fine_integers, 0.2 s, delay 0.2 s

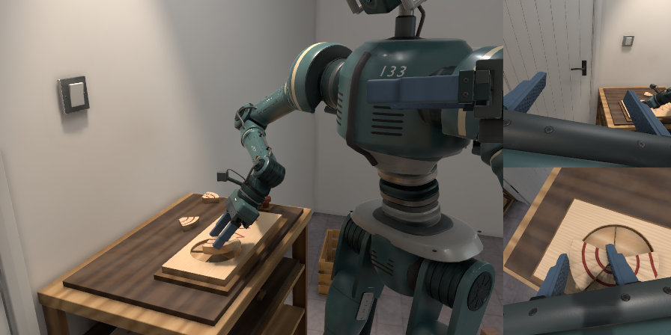R 328 -276 99, 63 -20 -75, -31 -95 -1, 52. L 388 306 519, 55 -84 -7, -83 -52 -21, 110. Base. Camera 728 614 591, -47 -83 -31, -86 50 -3
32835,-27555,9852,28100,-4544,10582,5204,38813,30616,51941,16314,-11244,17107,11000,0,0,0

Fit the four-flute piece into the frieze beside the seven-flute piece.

32803,-27410,9474,28145,-4492,10550,3661,38821,30595,51947,16316,-11245,17108,11000,-1,0,0
